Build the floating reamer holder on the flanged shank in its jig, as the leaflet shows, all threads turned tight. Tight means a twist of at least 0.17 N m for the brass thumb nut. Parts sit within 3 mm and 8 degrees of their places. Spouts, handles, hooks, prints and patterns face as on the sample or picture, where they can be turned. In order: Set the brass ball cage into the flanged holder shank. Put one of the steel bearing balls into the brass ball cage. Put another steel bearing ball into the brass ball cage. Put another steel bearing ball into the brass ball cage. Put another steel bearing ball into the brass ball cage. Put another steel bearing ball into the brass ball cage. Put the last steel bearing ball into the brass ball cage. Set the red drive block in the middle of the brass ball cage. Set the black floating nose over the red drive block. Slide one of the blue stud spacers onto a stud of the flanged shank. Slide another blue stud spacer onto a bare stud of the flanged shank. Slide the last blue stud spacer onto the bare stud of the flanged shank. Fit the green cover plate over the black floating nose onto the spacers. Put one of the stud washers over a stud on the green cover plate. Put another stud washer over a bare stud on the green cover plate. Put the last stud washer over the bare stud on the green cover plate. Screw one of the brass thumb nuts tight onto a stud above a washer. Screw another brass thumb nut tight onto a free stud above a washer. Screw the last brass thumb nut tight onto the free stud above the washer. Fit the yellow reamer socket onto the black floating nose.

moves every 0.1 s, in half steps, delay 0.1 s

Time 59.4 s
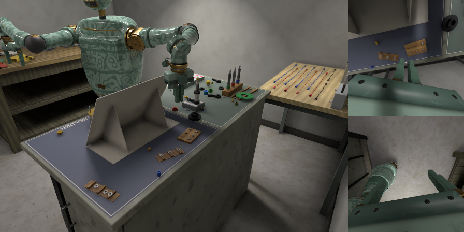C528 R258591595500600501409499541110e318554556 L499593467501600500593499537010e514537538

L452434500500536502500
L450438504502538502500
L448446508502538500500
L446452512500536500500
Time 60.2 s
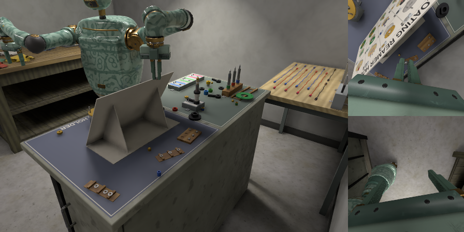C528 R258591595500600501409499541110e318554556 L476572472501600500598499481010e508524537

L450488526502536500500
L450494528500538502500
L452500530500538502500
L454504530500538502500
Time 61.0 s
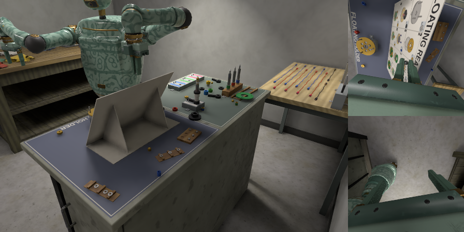C528 R258592595500600501409499541110e318554556 L455573485501600500573499431010e506523536

L458520532502538502500e498514488
L458522528500536502500e494508488
L458524528500536500500
L460526528500538500500
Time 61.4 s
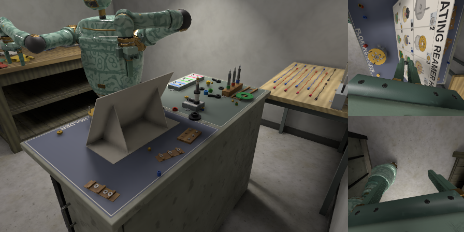C528 R258591595500600501409499541110e318554556 L447577491500600500554500416010e506524534

L458528528500538502500
L458530528500536502500
L458532526500536500500
L456532526502538500500
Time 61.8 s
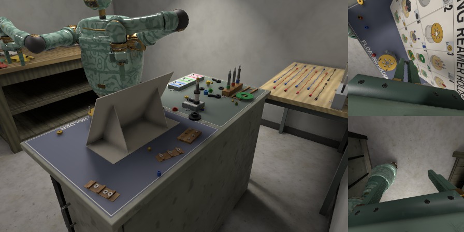C528 R258591595500600501409499541110e318554556 L437585497501600500524500403010e501524529

L454534526502538502500e478508474
L454536526500536502500
L454536524500536502500
L452536524500538502500
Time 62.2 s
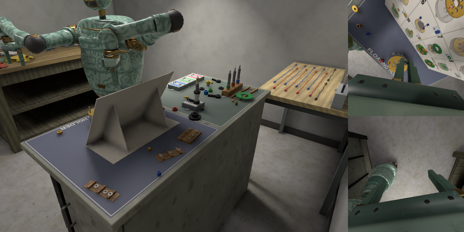C528 R258591595500600501409499541110e318554556 L427593503501600501496501400010e494524523

L450540524500538502500
L450542524500538502500
L448542522500536502500e452514466
L448542520500536502500e448518466
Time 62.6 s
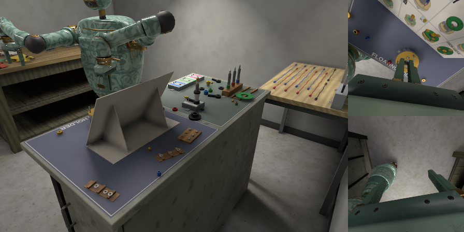C528 R258591595500600501409499541110e318554556 L416602508501600501467501406010e484526516

L454550518500530502500e450524468
L464556514500524502500e452518474
L480550508498514500500e464510482
L496536500498504500500e482504492
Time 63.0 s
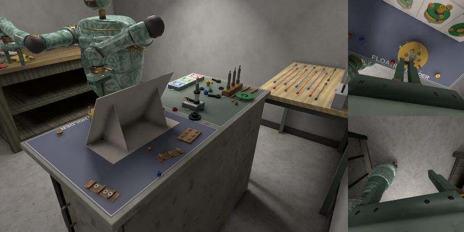C528 R258591595500600501409499541110e318554556 L408613511501600500450501413010e474529510

L502518500e496502498
hold
hold
hold
L498510500
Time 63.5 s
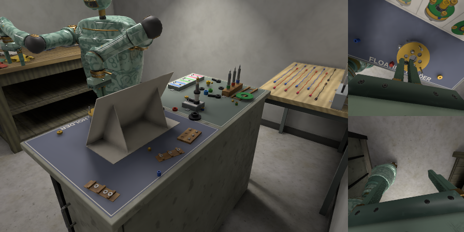C528 R258591595500600501409499541110e318554556 L408616511500600500450500413010e473529510

L496522500
L498532500
L500538500
L500534500
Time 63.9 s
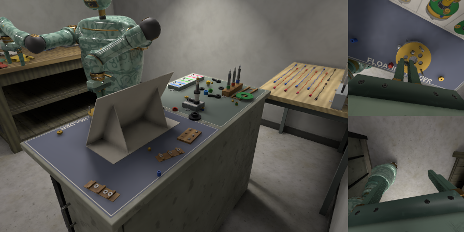C528 R258592595500600501409499541110e318554556 L407621511501600500450501413010e471533508

L500524502
L500516502
L500512502
Le504510498
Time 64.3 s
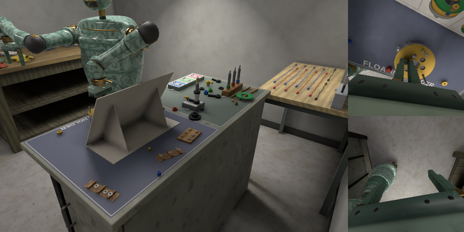C528 R258591595500600501409499541110e318554556 L407626511500600500450500413010e469535507

L502502500
hold
hold
L502502500500500500510
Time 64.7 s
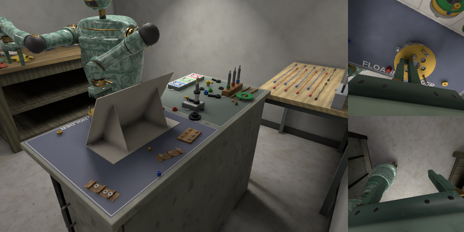C528 R258592595500600501409499541110e318554556 L407627511500600500450500413010e470536507

L502502500500500500508
hold
hold
L500496500
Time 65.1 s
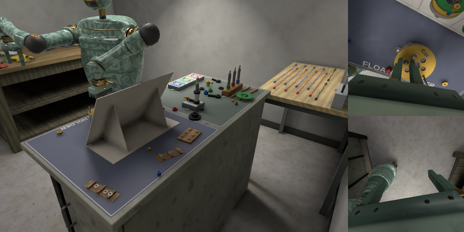C528 R258591595500600501409499541110e318554556 L408627511500600500450500413018e470536507

L500484500
L500464500
L500440502
L508426496500494500504
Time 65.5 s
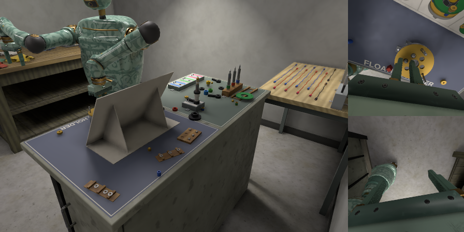C528 R258591595500600501409499541110e318554556 L408621511500600500450500413018e472531509

L526420486500484500500e542464528
L542428478500474500500e554476532
L554442472502468500500
L560452470502464498500
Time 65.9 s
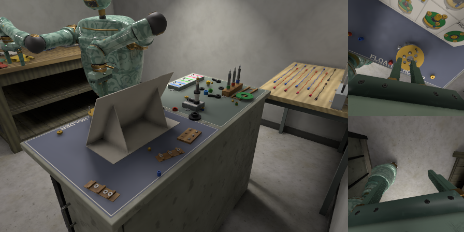C528 R258592595500600501409500541110e318554556 L414605507500600500463500407022e483525516

L562456472500462498500
L564456474500462498500
L564456474500462498500
L566456474500462498500e550510536
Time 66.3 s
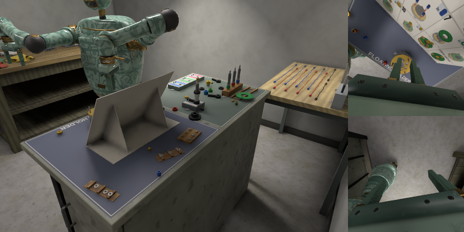C528 R258592595500600501409500541110e318554556 L425597502500600500487500401022e492523522

L568456476500462498500e550512538
L570456478500462498500e544510538
L570456480500462498500
L570458480500462498500
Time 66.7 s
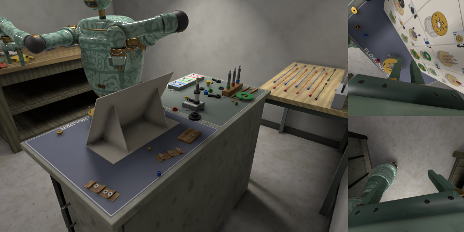C528 R258591595500600501409500541110e318554556 L442586496499600500518501402022e506526533

L572458480500462498500
L576460482500462498500
L578462484500462498500
L578466486500462498500e524524524
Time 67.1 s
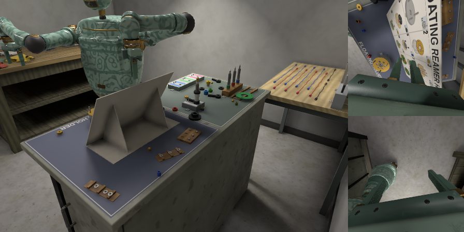C528 R258591595500600501409500541110e318554556 L457577492499600500545501411022e513530540

L578470488500462496500e522528520
L578478488500462496500
L578486490500460498500
L578496492502460498500e516522520
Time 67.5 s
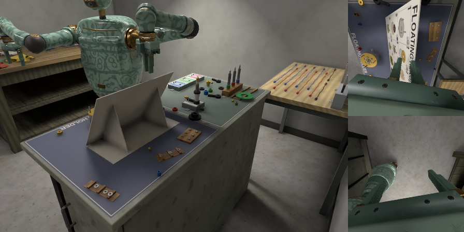C528 R258591595500600501409500541110e318554556 L473571489499600500568501426022e517537544

L576506492502462498500e514508524
L572520494500462496500e514506526
L568532496500462496500
L564544496500462498500
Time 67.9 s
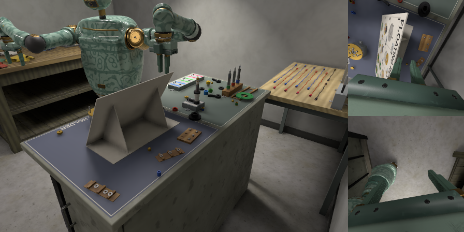C528 R258591595500600501409500541110e318554556 L489574487499600500586501449022e520539549

L560554494500462498500
L554562494500462498500
L548570494500462498500
L544576494498464498500
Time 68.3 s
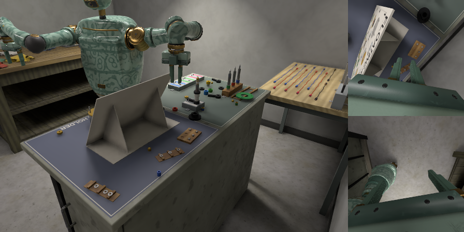C528 R258591595500600501409500541110e318554556 L501586485500600501597501475022e522538554

L540580494498464498500
L538584494500464500500
L534590492500464500500
L532594492498462498500
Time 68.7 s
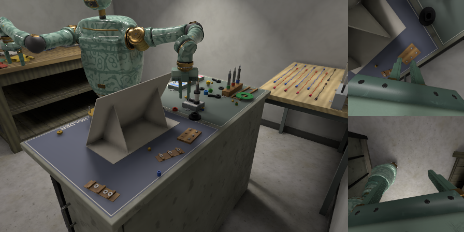C528 R258591595500600501409500541110e318554556 L510605483500600501600500503022e522541553

L530596492498462498500
L526594492500468500500
L518586494498476500500
L510570498498484500500
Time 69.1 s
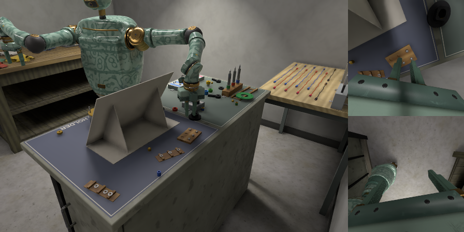C528 R258591595500600501409499541110e318554556 L516626481500600501596500528022e521547549

L504548500
L500528500
hold
hold
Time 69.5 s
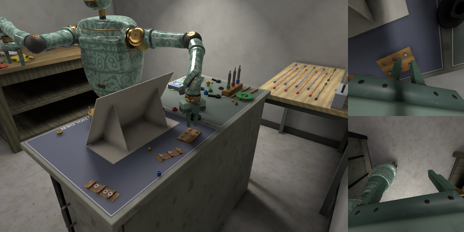C528 R258591595500600501409499541110e318554556 L517635481500600500594500533022e521550547

hold
hold
L494508508
L490516514
L492520512
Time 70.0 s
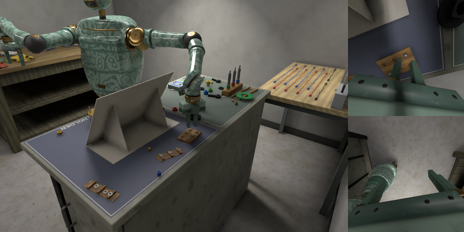C528 R258591595500600501409499541110e318554556 L516636482500600500595500533022e521550547

L498522506
L500520502
L500516502
L500508502
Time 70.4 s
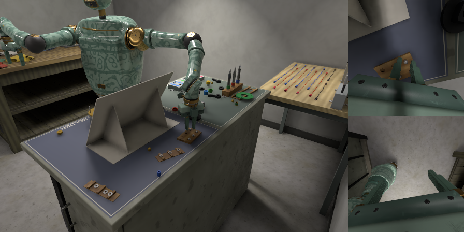C528 R258591595500600501409499541110e318554556 L515641483500600500595500533022e520551546

hold
L500502500500500498478
hold
hold
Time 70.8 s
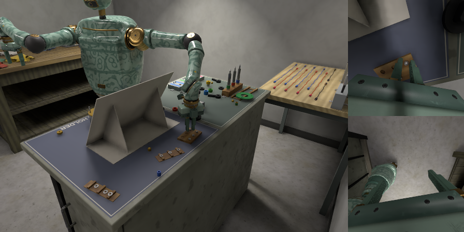C528 R258591595500600501409499541110e318554556 L515641483500600500595500533010e520551546

hold
hold
hold
L500488502
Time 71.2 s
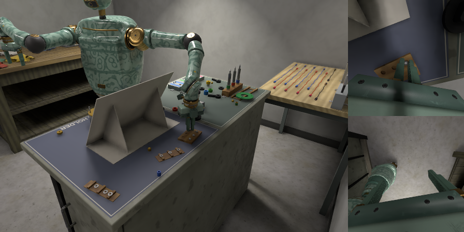C528 R258592595500600501409499541110e318554556 L515641483500600500595500533010e520551546

L500468500
L498438500500502500500
L496416500500506502500
L492400498500514502500e508474524
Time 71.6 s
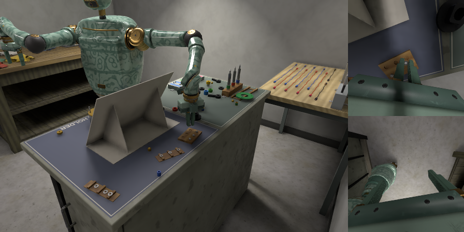C528 R258591595500600501409499541110e318554556 L515629483500600500595500531010e521546550

L486392496502522500500e506480520
L480390496502528500500
L474392496502530500500
L468392498500530500500
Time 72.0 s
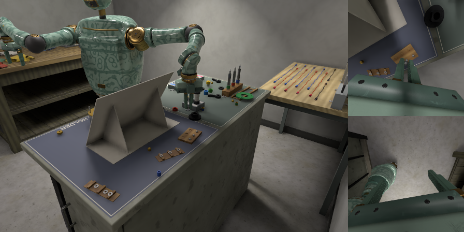C528 R258591595500600501409499541110e318554556 L511606482501600500599499512010e522541553

L460396500500532502500
L452400504502532502500
L440406508502532500500
L428416512502530500500
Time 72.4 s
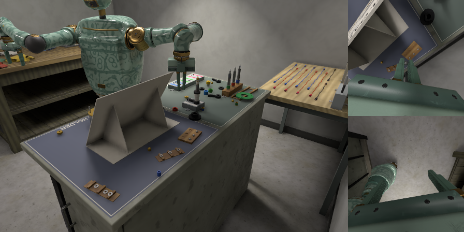C528 R258591595500600501409499541110e318554556 L501584483501600500599499488010e522540552

L418426518502530502500
L410446523500528502500
L404462527500528502500
L398478531502528502500
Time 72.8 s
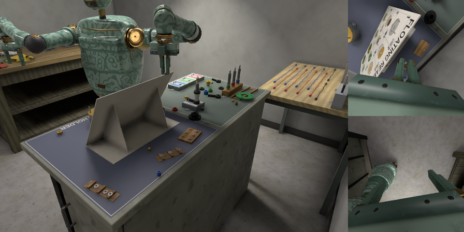C528 R258591595500600501409499541110e318554556 L482571488501600500595499467010e519538546

L392494533502526502500
L390508535500526502500
L392518535500528504500
L394526535500528504500e464466468
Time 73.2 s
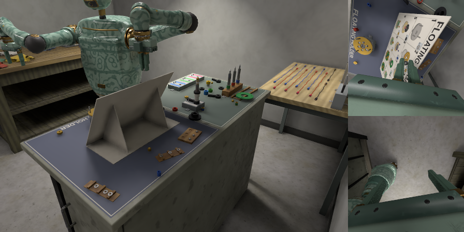C528 R258591595500600501409499541110e318554556 L459572495501600500586499449010e513526542

L396534533500528504500e458468462
L398542531502530504500e452470458
L400548531502530504500e444472452
L404552531500530504500e438482448
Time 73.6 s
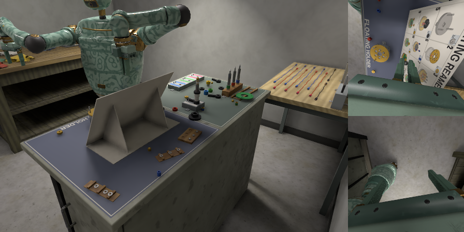C528 R258591595500600501409499541110e318554556 L437581502501600501573499432010e501518533

L404556529500532504500e430486446
L408562527500532502500e426498442
L410564525500532502500e422510440
L412568522500532504500e416518442
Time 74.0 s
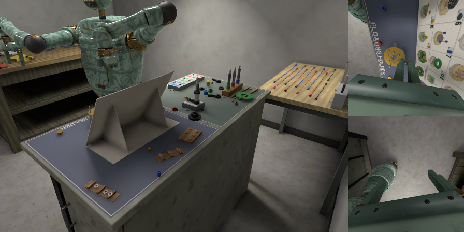C528 R258591595500600501409499541110e318554556 L418594508502600500554499416010e484516521

L416572520500532504500e414522448
L430574518500528504500e422530456
L446574514500520504500e438536464
L470560506500510502500e462536474
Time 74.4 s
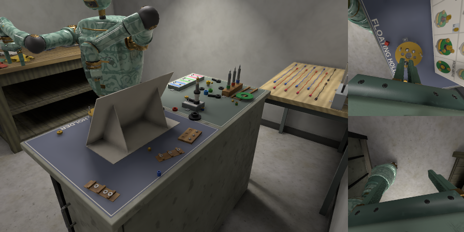C528 R258592595500600501409499541110e318554556 L404608511501600500538500407010e470520513

L490540502500504502500
L500522502
hold
hold
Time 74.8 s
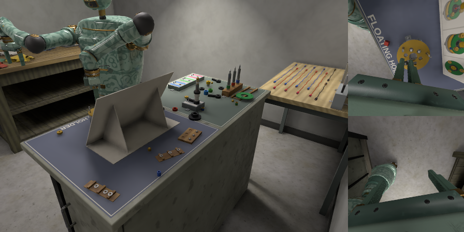C528 R258591595500600501409499541110e318554556 L401615512500600500535500406010e465526509

hold
L500510500
L502522500
L502534500
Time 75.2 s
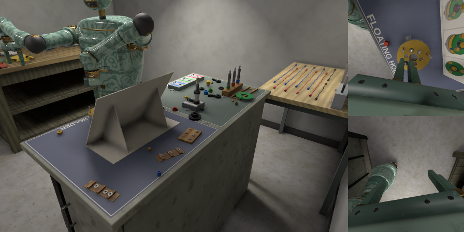C528 R258591595500600501409499541110e318554556 L401618512500600500535500406010e464527509

L500538500
L500534500
L500526502
L500516502
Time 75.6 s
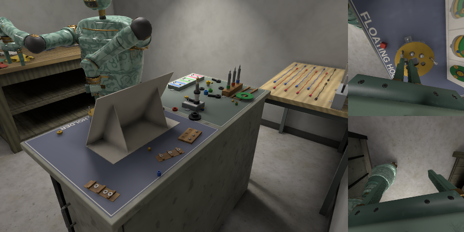C528 R258592595500600501409499541110e318554556 L401625512500600500535500406010e462531507

L502510502
L502506500
hold
hold
hold
